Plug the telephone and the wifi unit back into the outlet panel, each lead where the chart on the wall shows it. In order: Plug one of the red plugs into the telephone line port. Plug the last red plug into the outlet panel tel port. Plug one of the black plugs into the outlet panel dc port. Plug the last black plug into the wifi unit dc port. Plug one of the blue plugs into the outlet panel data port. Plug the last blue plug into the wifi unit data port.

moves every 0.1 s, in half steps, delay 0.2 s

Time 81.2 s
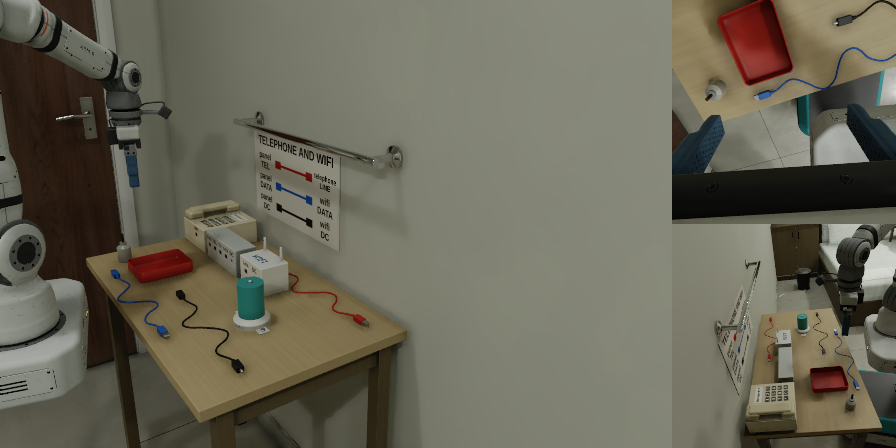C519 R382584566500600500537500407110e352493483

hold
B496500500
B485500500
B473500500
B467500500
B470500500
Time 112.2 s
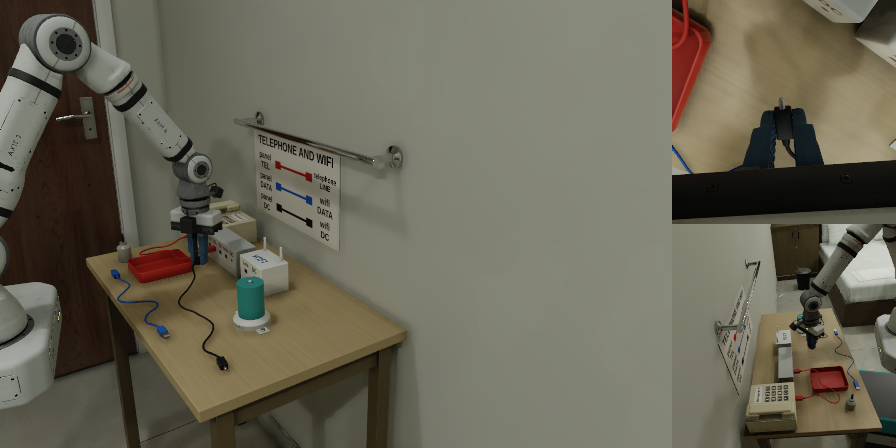C519 R420633560500600500590500456014e375507513

R520532536501572498500
R528534532501548498500
R531524529500522500500
R524512516
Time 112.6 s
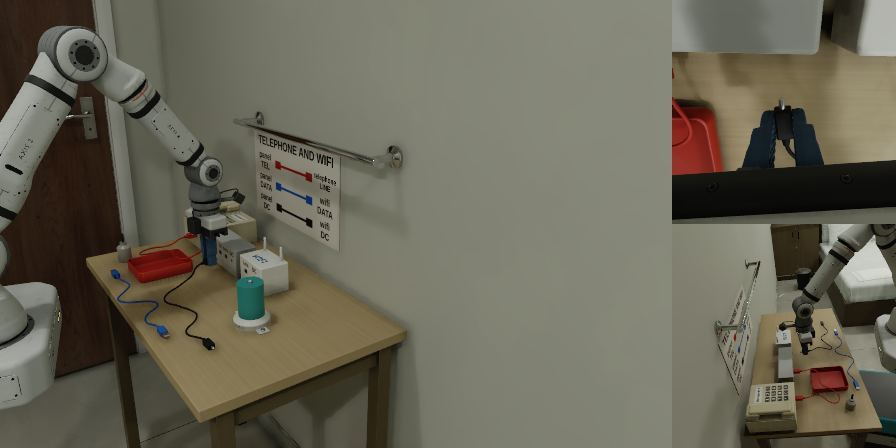C519 R425638567500600500561500421014e380513519

hold
hold
hold
R500500500
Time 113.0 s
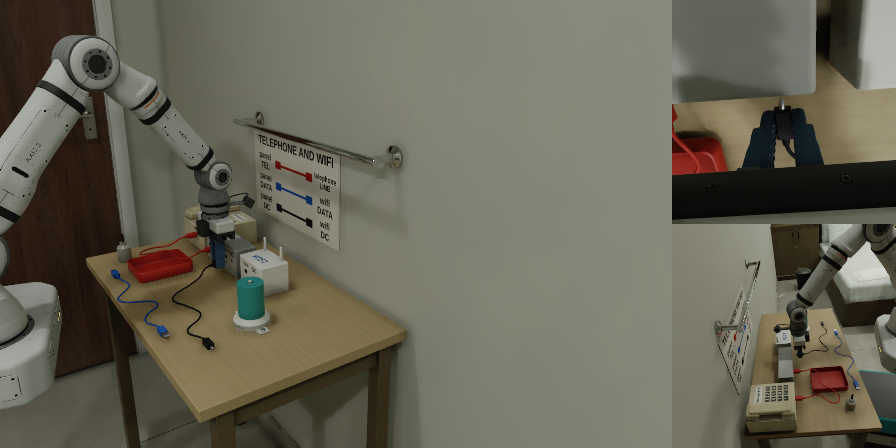C519 R428640569499600500559500419014e382515521

R502500501
R507500504
R513500506
R513500506
R511498505
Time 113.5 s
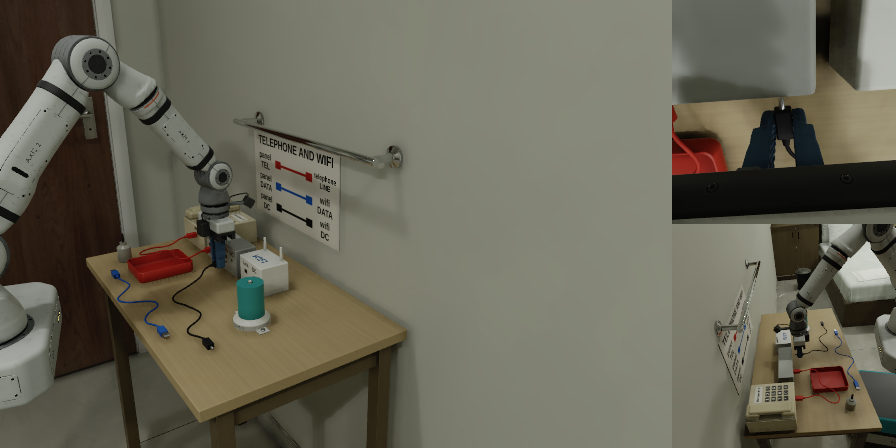C519 R429640570499600500559500419014e383516522

R508498507
R508500507
R507500504
R507500504
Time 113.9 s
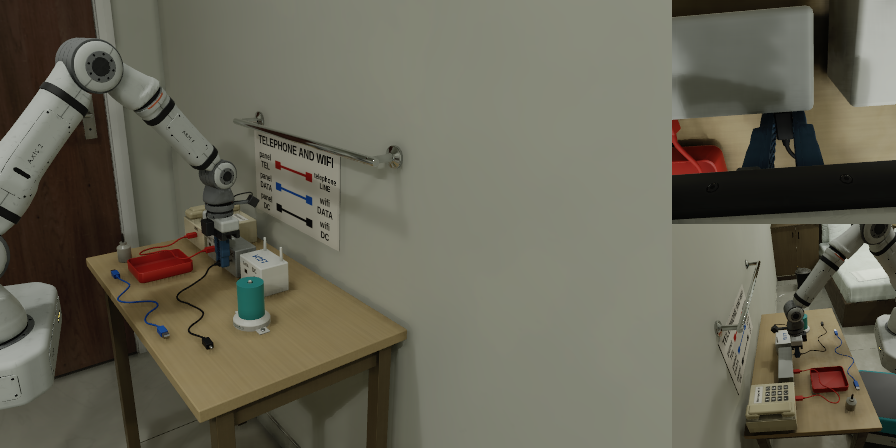C519 R431640571499600499559500419014e384517522

R505500504
hold
hold
R505500504
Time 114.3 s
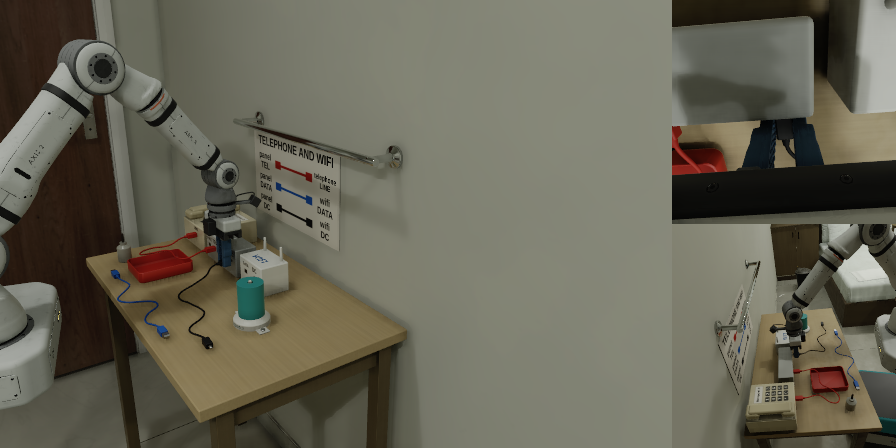C519 R431640571499600499559500419014e384518523

R506500506
R512500508
R513500511
R515500511
R512500510
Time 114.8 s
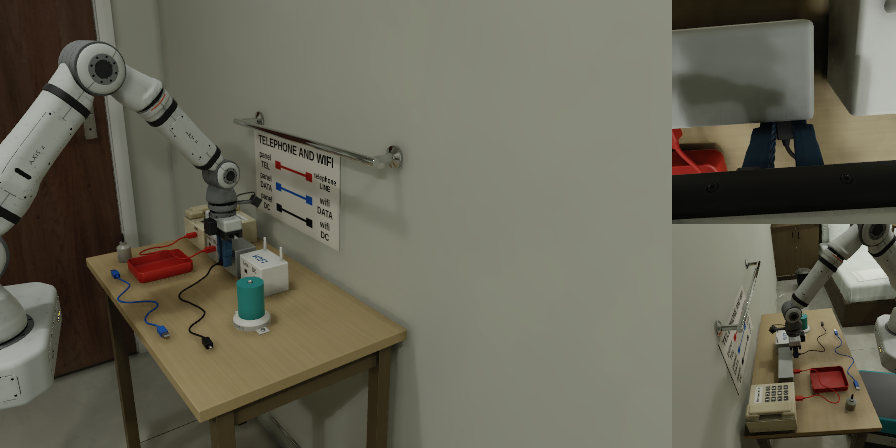C519 R432640572499600499559500419014e385518523

hold
R510500507503500497500
hold
hold
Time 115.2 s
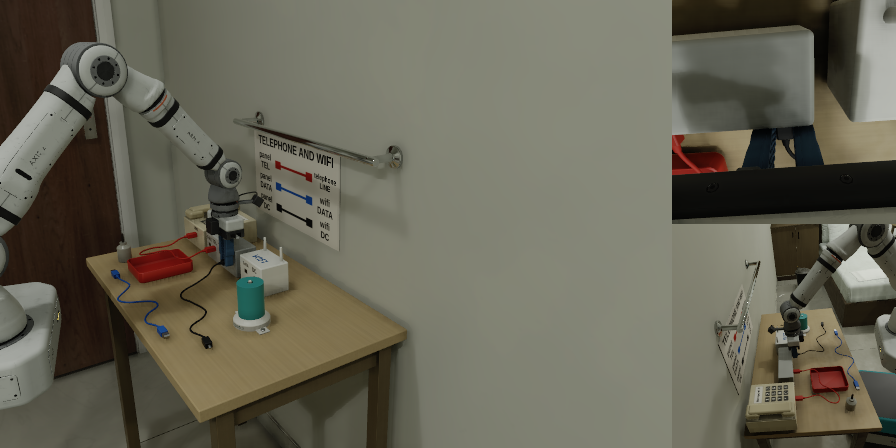C519 R432640572498600499559500419014e385519523

R505500504
R498500499
hold
hold
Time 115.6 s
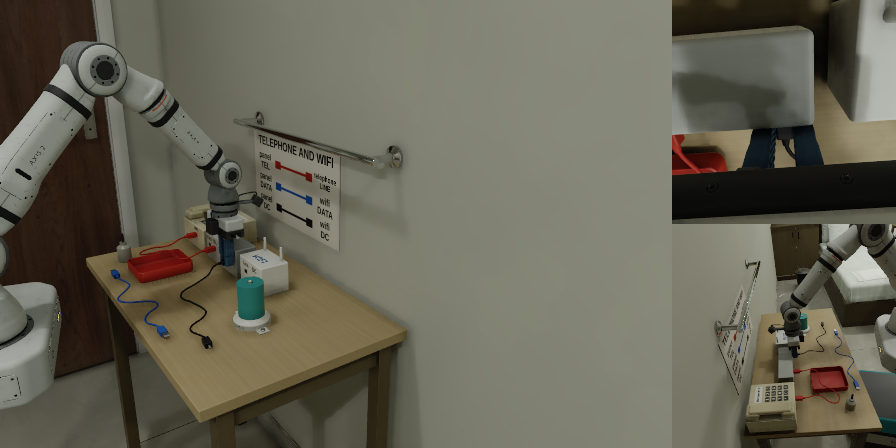C519 R432640572499600500559500419014e385518523

R497500497500500500514
R499500497500500500510
hold
hold
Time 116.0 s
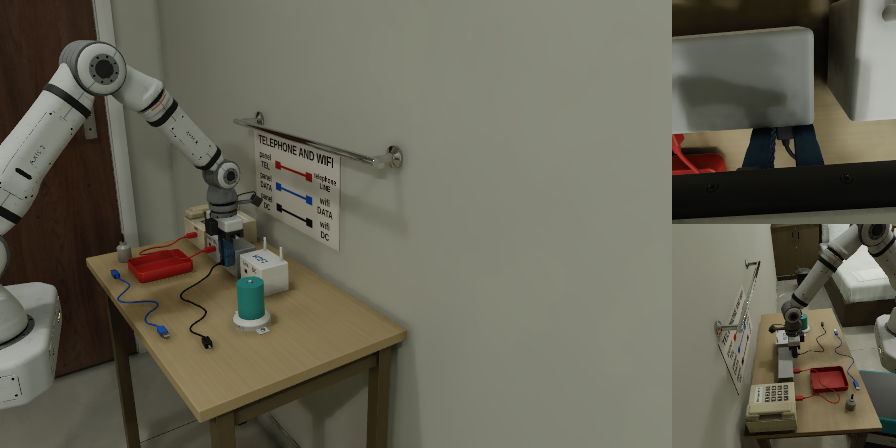C519 R432640572500600500559500419024e384518523

R498496499500502500504
R498472499500506500500
R498448493500512500500
R503448457500532500500
R506466414500550500500
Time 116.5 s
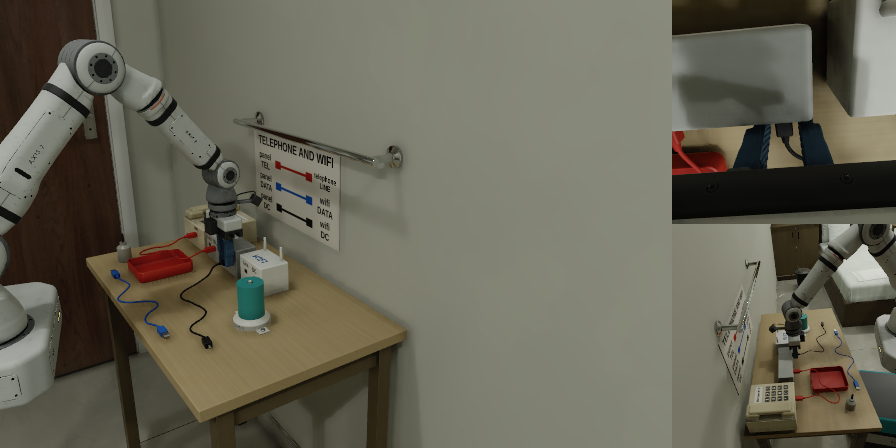C519 R432637572500600500557500418028e382515521

R507484389500564500500
R508492387500570500500
R506498393497572501500
R507500397497570501500
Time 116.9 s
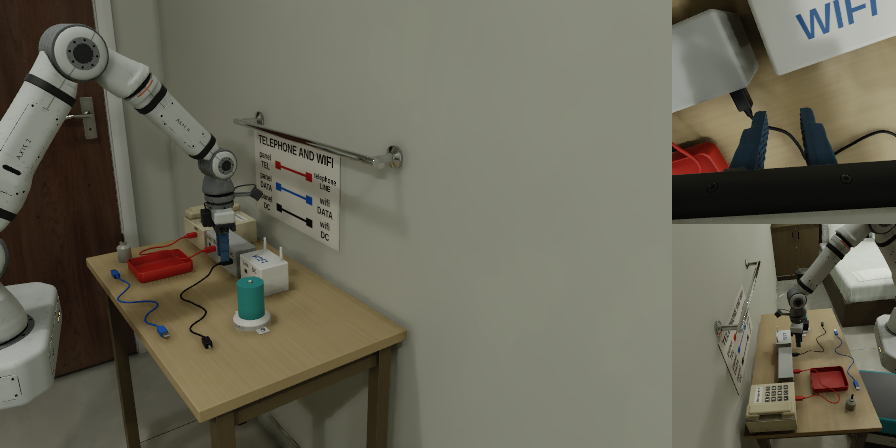C519 R433630555500600500525500403028e380508509

R508500402498570499500
R508500402500570500500
R506500399500572500500
R507498397498570499500
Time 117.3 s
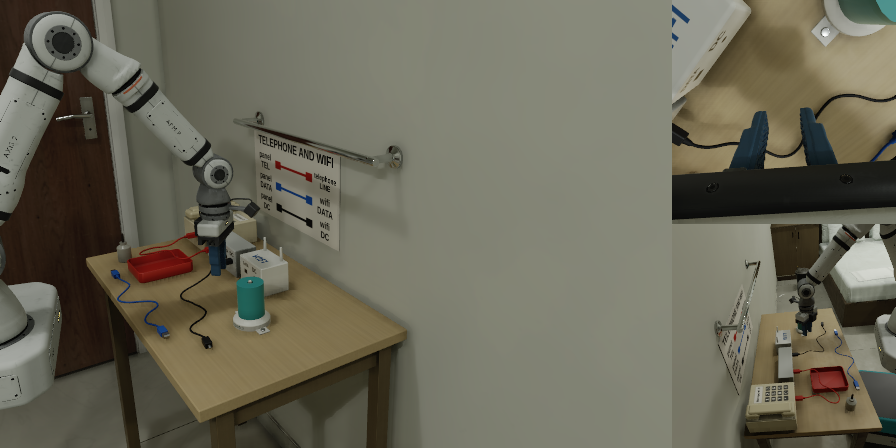C519 R435630535500600500475500403028e379505499

R508498394498570499500
R509500390498570499500
R509504385498566499500
R508506387498558499500
